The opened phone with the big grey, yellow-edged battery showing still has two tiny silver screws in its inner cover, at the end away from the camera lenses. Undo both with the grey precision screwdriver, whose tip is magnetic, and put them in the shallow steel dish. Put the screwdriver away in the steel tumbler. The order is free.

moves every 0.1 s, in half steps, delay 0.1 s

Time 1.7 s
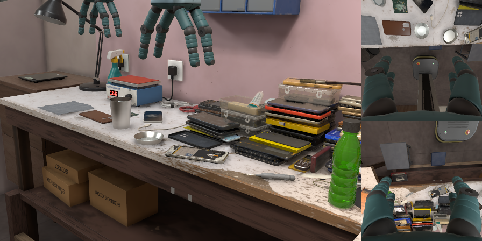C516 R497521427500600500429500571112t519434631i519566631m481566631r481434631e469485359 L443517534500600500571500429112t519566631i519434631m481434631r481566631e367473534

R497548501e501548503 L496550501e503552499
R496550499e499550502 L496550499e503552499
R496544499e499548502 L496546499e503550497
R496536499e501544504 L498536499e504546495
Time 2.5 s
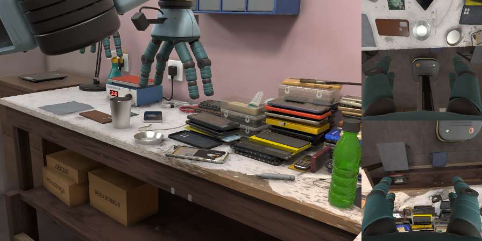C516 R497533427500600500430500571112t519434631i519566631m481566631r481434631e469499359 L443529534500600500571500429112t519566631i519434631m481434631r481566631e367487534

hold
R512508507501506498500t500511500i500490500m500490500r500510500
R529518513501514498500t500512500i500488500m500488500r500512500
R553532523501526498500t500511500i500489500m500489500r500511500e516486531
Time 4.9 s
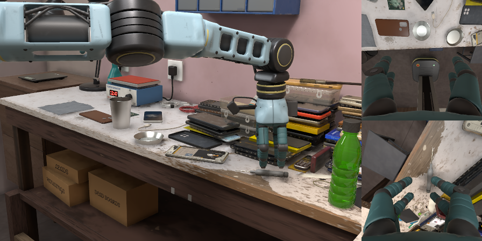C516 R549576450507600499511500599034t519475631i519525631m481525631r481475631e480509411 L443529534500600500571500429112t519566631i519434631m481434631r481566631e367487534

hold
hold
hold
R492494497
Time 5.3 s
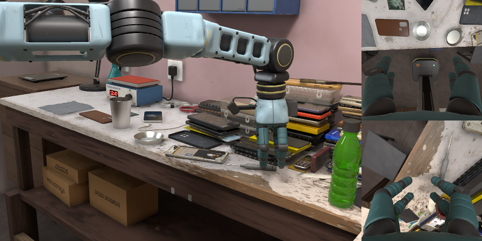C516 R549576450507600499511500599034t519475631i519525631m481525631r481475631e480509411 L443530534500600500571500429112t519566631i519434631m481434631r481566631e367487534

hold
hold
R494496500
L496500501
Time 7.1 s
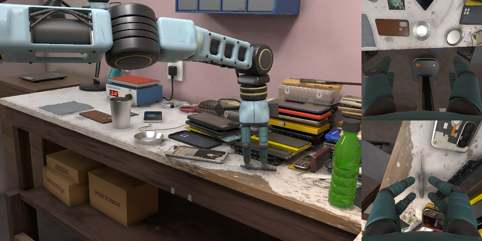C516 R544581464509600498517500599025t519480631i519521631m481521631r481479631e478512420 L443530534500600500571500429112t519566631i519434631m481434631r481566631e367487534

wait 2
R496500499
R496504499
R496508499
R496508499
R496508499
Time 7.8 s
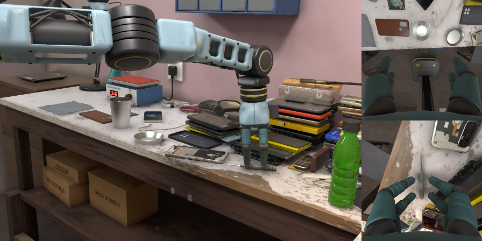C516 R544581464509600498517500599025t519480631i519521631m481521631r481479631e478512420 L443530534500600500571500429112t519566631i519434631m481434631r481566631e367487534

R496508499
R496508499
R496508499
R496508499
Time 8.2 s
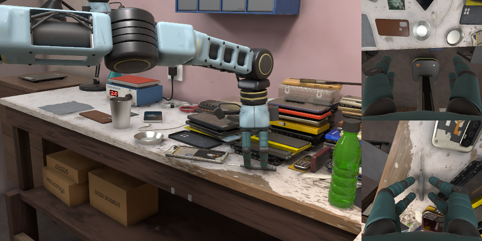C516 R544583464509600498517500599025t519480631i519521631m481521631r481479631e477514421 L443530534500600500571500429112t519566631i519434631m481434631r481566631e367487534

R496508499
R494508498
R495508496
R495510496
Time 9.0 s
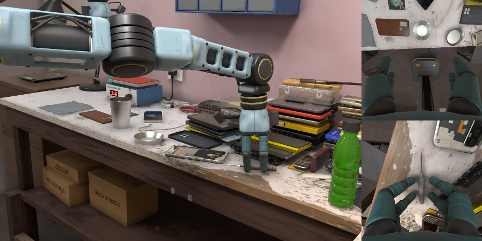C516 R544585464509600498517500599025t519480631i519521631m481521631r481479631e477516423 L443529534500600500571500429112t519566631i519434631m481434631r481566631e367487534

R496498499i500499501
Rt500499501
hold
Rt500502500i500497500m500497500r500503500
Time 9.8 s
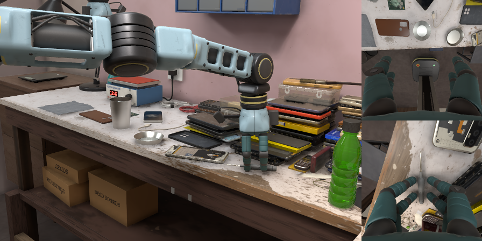C516 R544585464509600498517500599018t519483631i519517631m481517631r481483631e477515422 L443530534500600500571500429112t519566631i519434631m481434631r481566631e367487534

Rt500506500i500494500m500495500r500505500
Rt500501500i500499500m500495500r500505500
Ri500499499m500495500r500505500
Rt500503499i500496499m500499500r500501500
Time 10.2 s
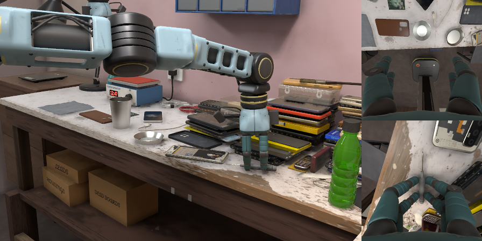C516 R544585464509600498517500599011t519487632i519514632m481512631r481488631e477515423 L443530534500600500571500429112t519566631i519434631m481434631r481566631e367487534

Rt500509496i500488495m500492496r500508496
Rt500509497i500488496
Ri500488495m500491496r500509496
Rt500509497i500487495
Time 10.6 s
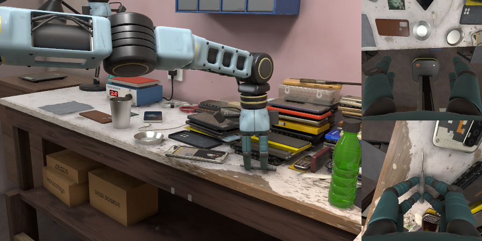C516 R544585464509600498517500599009t519488631i519514632m481510631r481490631e477515423 L443530534500600500571500429112t519566631i519434631m481434631r481566631e367487534

Ri500485494m500491496r500509496
Rt500510496i500484494m500489496r500510496
Rt500511495i500482492m500488495r500511495
hold
Rt500513494i500480491m500487494r500513494
Ri500479490m500486493r500513494
Rt500514493i500477489m500485492r500514493
R494496498
R494492498t500516492i500475487m500484492r500516492
R493486495500492500500
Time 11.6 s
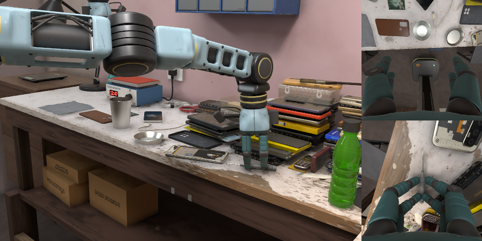C516 R544585464509600498517500599008t519489631i519513632m481507629r481493629e477515422 L443530534500600500571500429112t519566631i519434631m481434631r481566631e367487534

R493480491500480500500
R492478487500458500500
R490478481500436500500
R489482477500410500500
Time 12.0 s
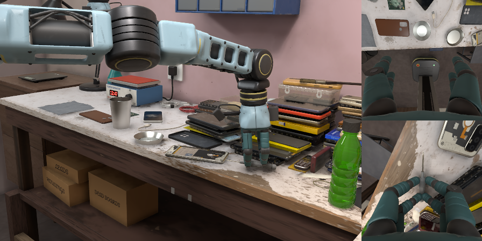C516 R544583463509600499504500600008t519490631i519513632m481505629r481495628e478512419 L443530534500600500571500429112t519566631i519434631m481434631r481566631e367487534

R487486472500390500500t500515493m500484492r500515492
R486490467500376500500
R486494467500368500500
R487496466500366500500
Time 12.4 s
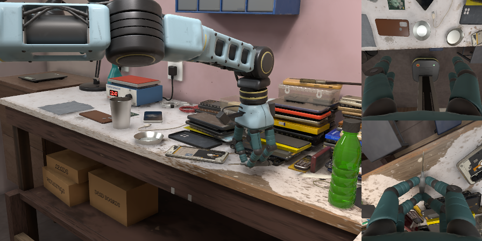C516 R542581459508600504449500586008t519490631i519513632m481506629r481495629e481509409 L443530534500600500571500429112t519566631i519434631m481434631r481566631e367487534

R488496468500366500500
R486498467500366500500
R488498468500366500500
R489498471500364500500
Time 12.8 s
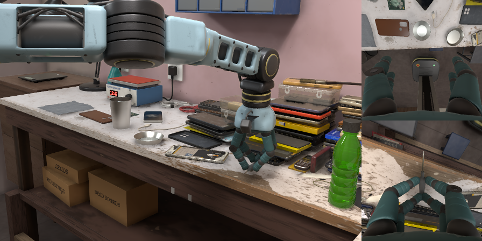C516 R541581454503600509405500531008t519490631i519513632m481506629r481495629e482509401 L443530534500600500571500429112t519566631i519434631m481434631r481566631e367487534

R492498476498364499500
R493498485498364499500
R495498492498364499500
R496498499500366500500
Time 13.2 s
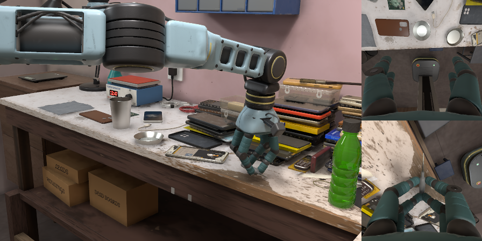C516 R540581451498600509405500468008t519490631i519513632m481506629r481495629e482511400 L443530534500600500571500429112t519566631i519434631m481434631r481566631e367487534

R497498501500366500500
R497498501500366500500
R497498501501364498500
R497496501501364498500
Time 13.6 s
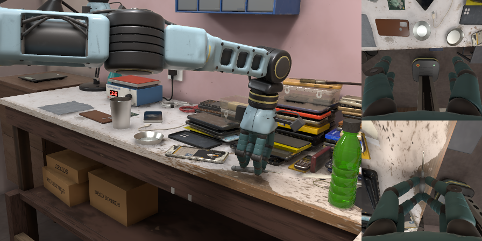C516 R540581450492600504458500409008t519490631i519513632m481506629r481495629e481513405 L443530534500600500571500429112t519566631i519434631m481434631r481566631e367487534

R496496501501364498500
R496498501498364499500
R496498501498364499500
R496502501498374499500
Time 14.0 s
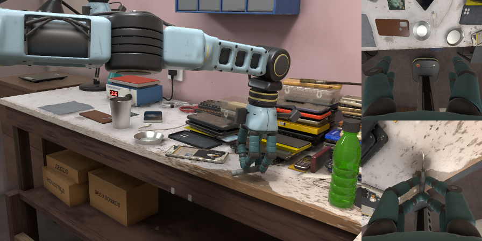C516 R540581451492600498529500404008t519490631i519513632m481506629r481495629e480514410 L443530534500600500571500429112t519566631i519434631m481434631r481566631e367487534

R496506501500386500500
R496510501500408500500e498500510
R496514501500430500500
R496514501500454500500
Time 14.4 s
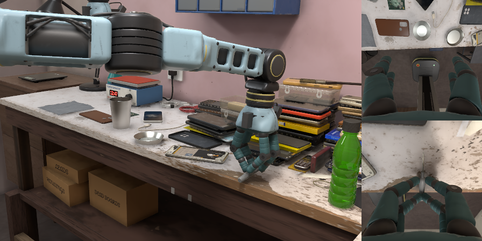C516 R540582451494600494575500434008t519490631i519513632m481506629r481495629e480514411 L443530534500600500571500429112t519566631i519434631m481434631r481566631e367487534

R494514498
R494510498i501474486m500484491
R495510496
R497510497
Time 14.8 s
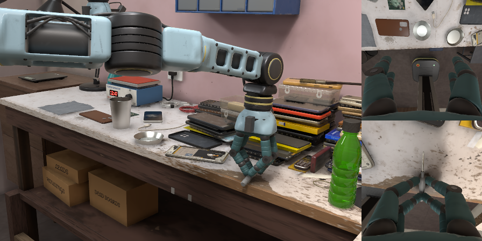C516 R540584451496600493587500450008t519489631i519513632m481506629r481495629e480514412 L443530534500600500571500429112t519566631i519434631m481434631r481566631e367487534

hold
Rt500508497i501484492m500488494r500512494
Rt500504499i501491496m500494497r500506497
Rt500502500i501495498m500498499r500502499
hold
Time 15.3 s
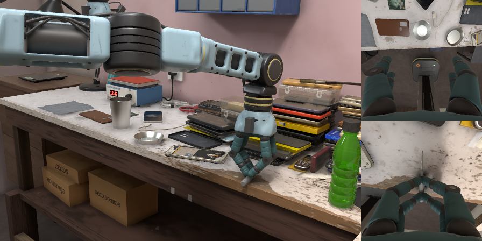C516 R540584451496600493587500450000t519492630i519508629m481506629r481494629e480515412 L443530534500600500571500429112t519566631i519434631m481434631r481566631e367487534

Ri501495499
R497506497t500501499i500498499m500498499r500501499
R497502497t500499500i500500499m500501500r500500499
Rt500497500i500502500m500502500r500498500
R497500497t500495500i500504500m500504500r500496500
Rt500486501i500514502m500512501r500487502
Rt500485501i500517502m500513501r500487502
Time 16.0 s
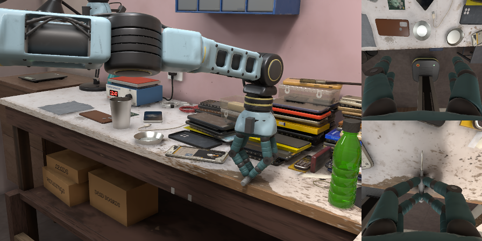C516 R540584451496600493587500450004t519490630i519510629m481509629r481492629e480515412 L443530534500600500571500429112t519566631i519434631m481434631r481566631e367487534

Ri500513501m500511501r500489501
Rt500497501i500504501r500493501
R496496501
Rm500502500
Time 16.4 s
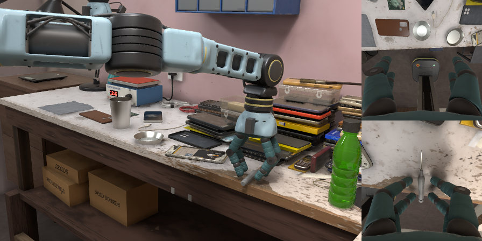C516 R540584451496600493587500450033t519476631i519524631m481520631r481480631e480515412 L443530534500600500571500429112t519566631i519434631m481434631r481566631e367487534

Rt500501500
hold
R496496499506500496500
R496492499512500491500
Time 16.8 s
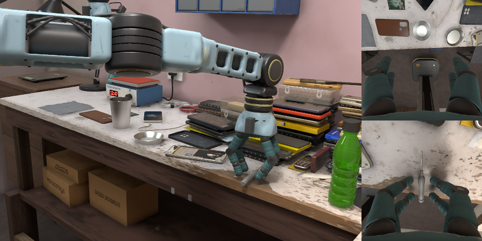C516 R540584451496600493586500450030t519477631i519523631m481523631r481477631e480515412 L443530534500600500571500429112t519566631i519434631m481434631r481566631e367487534

R497488497522500487500
R495484496532500482500
R494482498540500476500
R494480498546500474500
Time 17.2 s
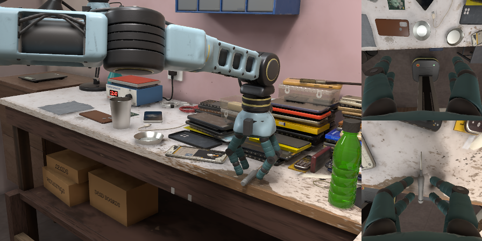C516 R540583451503600504587499450030t519477631i519523631m481523631r481477631e481512401 L443530534500600500571500429112t519566631i519434631m481434631r481566631e367487534

R494480500546502474500
R494482500546502474500
R494484498546502474500
R494486498546500474500
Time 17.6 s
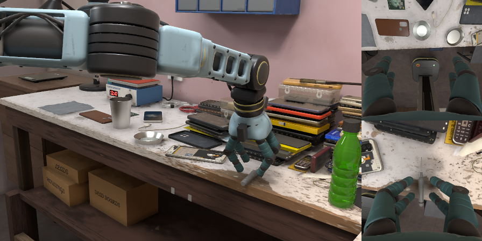C516 R540580451517595527586499449030t519477631i519523631m481523631r481477631e480511383 L443530534500600500571500429112t519566631i519434631m481434631r481566631e367487534

R495488496546500474500
R495490496546500474500
R493492495546500472500
R493494495546500472500
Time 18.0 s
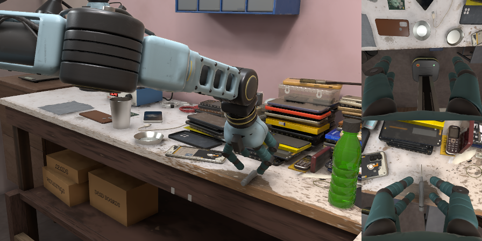C516 R540579451529584546586499449030t519477631i519523631m481523631r481477631e476513370 L443530534500600500571500429112t519566631i519434631m481434631r481566631e367487534

R493498495546500472500
R492500497546500474500
R494502498540500478500
R497500497530502483500
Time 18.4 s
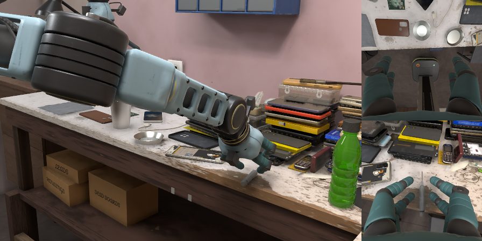C516 R540578451540565565586499448030t519477631i519523631m481523631r481477631e471514361 L443530534500600500571500429112t519566631i519434631m481434631r481566631e367487534

R497500497522502487500
R496500499516500491500
R496502501513500492500
R494500504513500492500
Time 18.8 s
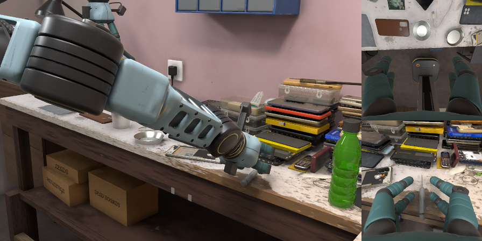C516 R540578451545551573585500448030t519477631i519523631m481523631r481477631e469515359 L443530534500600500571500429112t519566631i519434631m481434631r481566631e367487534

R496500501513500492500
R494500506514498490500
R496502501517498489500
R499502496517500489500
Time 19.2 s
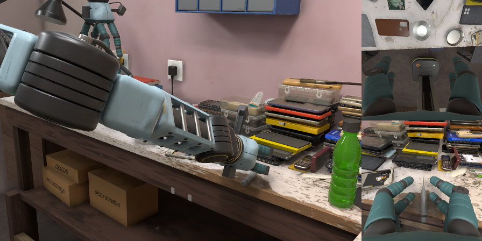C516 R539579452546546576585500448030t519477631i519523631m481523631r481477631e468520358 L443530534500600500571500429112t519566631i519434631m481434631r481566631e367487534

R502502488517502489500
R502502488517504489500
R499502491522502487500
R500504494530502481500
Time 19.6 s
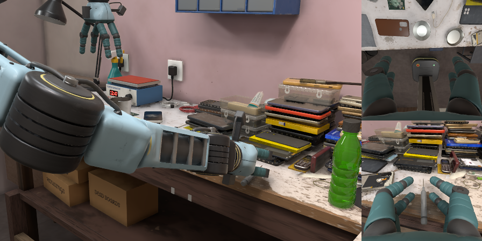C516 R539579452548536580586500448030t519477631i519523631m481523631r481477631e464530356 L443530534500600500571500429112t519566631i519434631m481434631r481566631e367487534

R499506491533502478500
R500510489533504480500e383688590
R498514489525504484500e396656605
R496514494e430602588
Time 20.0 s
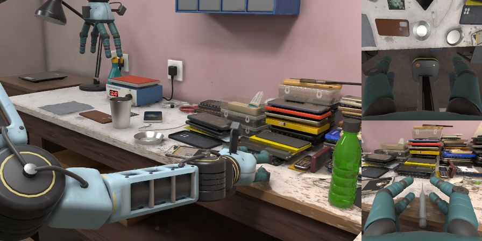C516 R540579451552515584585500448030t519477631i519523631m481523631r481477631e450554360 L443530534500600500571500429112t519566631i519434631m481434631r481566631e367487534

Re464552553
hold
hold
hold
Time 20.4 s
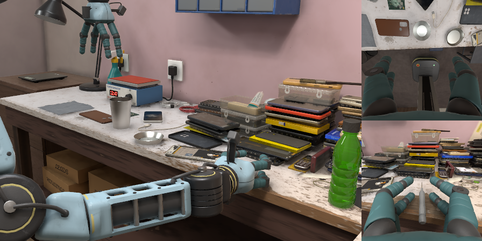C516 R539581450553510584585500447030t519477631i519523631m481523631r481477631e441567371 L443530534500600500571500429112t519566631i519434631m481434631r481566631e367487534

hold
hold
hold
R499496502
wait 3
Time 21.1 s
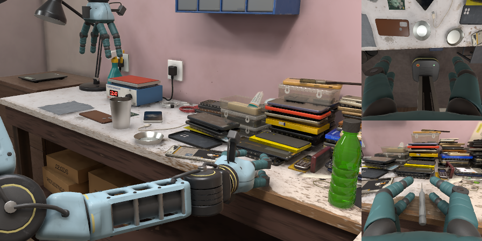C516 R539581451553510584585500447030t519477631i519523631m481523631r481477631e441567371 L443530534500600500571500429112t519566631i519434631m481434631r481566631e367487534

R497502501e498506512
R497508501e493512521
R497510501e491514526
R498510499e491514524
R498506499
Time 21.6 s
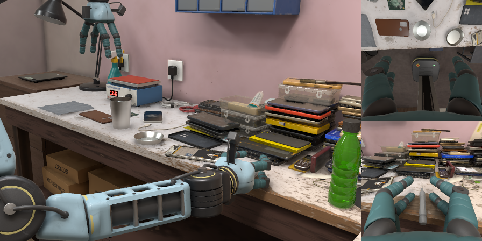C516 R539582451553510584585500447030t519477631i519523631m481523631r481477631e440568373 L443530534500600500571500429112t519566631i519434631m481434631r481566631e367487534

hold
hold
hold
R497500501
hold
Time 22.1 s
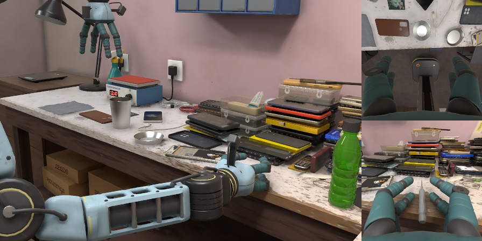C516 R539583451553510584585500447030t519477631i519523631m481523631r481477631e440570375 L443530534500600500571500429112t519566631i519434631m481434631r481566631e367487534

Re498504510
R498500499
hold
hold
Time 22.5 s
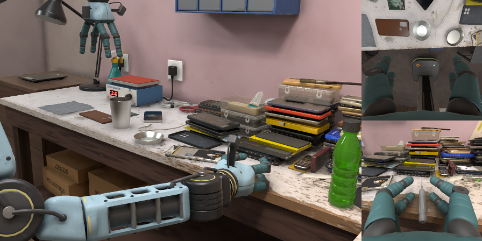C516 R539583451553510584585500447030t519477631i519523631m481523631r481477631e439570376 L443530534500600500571500429112t519566631i519434631m481434631r481566631e367487534

hold
Rm500500501
hold
hold
R498500499
hold
Rr500499500
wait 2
Rt500493500i500507500m500486499r500513500
Rm500485498r500514499
Rm500488499r500512499
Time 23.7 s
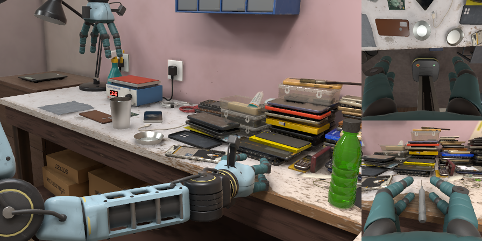C516 R540583451553510584585500447032t519476631i519524631m481521632r481478631e439570376 L443530534500600500571500429112t519566631i519434631m481434631r481566631e367487534

Rm500501501r500500501
Rm496502501r496499501
Rm496503501r496497501
R498500499m498505501r497495501
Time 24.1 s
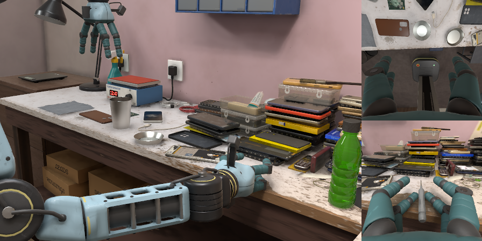C516 R539583451553510584585500447044t519470631i519530631m481514632r481485632e439570376 L443530534500600500571500429112t519566631i519434631m481434631r481566631e367487534

hold
hold
R498498499
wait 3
Rm500482493r500517494
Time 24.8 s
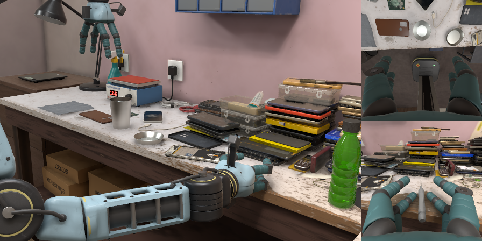C516 R540583450553510584585500447044t519470631i519530631m481518632r481482633e439570376 L443530534500600500571500429112t519566631i519434631m481434631r481566631e367487534

Rm500481492r500519493
Rm500485494r500515494
Rm499488495r498513495
Rm499488495r498513495
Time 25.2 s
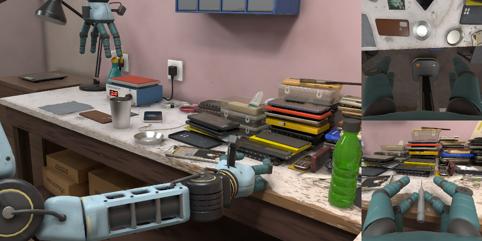C516 R540583450553510584585500447044t519470631i519530631m481511630r481487631e439570376 L443530534500600500571500429112t519566631i519434631m481434631r481566631e367487534

Rm499488495r498513495
Rm499488495r498513495
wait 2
R497480501 L500504494502504494500t500488500i500512500m500512500r500488500
R498458499497500501500 L502510488504508489500
R502428501487498506500e532460446 L504518476507514481500t500489500i500511500m500511500r500489500
R499410504477496511500e559426419 L505524468508520473500t500489499i500510499m500510499r500490499
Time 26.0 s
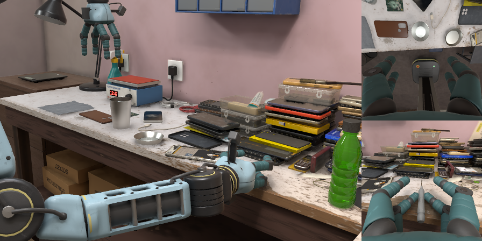C516 R540581451553511584585500447044t519470631i519530631m481511630r481487631e440570375 L443530534502600501569499428099t519557632i519442632m481442632r481558632e366487534

R487408512465494515500e576394406 L507528462509524469500t500489500i500511500m500511500r500489500
R470418523459492519500e580380414 L510532461510526467500t500489500i500511500m500511500r500489500
R457434531455492520500 L510532461510526465500t500488500i500512500m500512500r500488500
R449446537454492522500 L510534461508526465500t500488500i500511500m500511500r500489500
